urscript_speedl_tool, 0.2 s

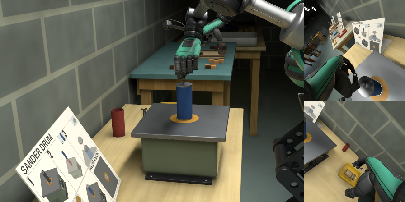R 225 294 1601, 1 100 1, -100 1 7, 76, tips 15 1 125, 24 92 126, 6 92 125, -10 40 66, -22 39 59. L 92 319 1246, 0 100 -1, 39 1 92, 2, tips 18 -34 106, 19 -57 108, 6 -44 65, -10 -42 58, -21 -41 52. Base. Camera 633, -1 30 95, 100 4 0

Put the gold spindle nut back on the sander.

speedl(in_tool([0.000, 0.000, 0.000, 0.00, 0.00, 0.00]), a=5) # right
rq_move(54) # right
set_thumb([0.000, 0.000, 0.000]) # right
set_index([0.000, 0.000, 0.000]) # right
set_middle([0.000, 0.000, 0.000]) # right
set_ring([0.000, 0.000, 0.000]) # right
set_little([0.000, 0.000, 0.000]) # right
speedl(in_tool([0.024, 0.096, 0.004, 0.00, -0.01, -0.50]), a=5) # left
rq_move(254) # left
set_thumb([0.000, 0.000, 0.000]) # left
set_index([0.000, 0.000, 0.000]) # left
set_middle([0.000, 0.000, 0.000]) # left
set_ring([0.000, 0.000, 0.000]) # left
set_little([0.000, 0.000, 0.000]) # left
set_base([0.000, 0.000, 0.00])
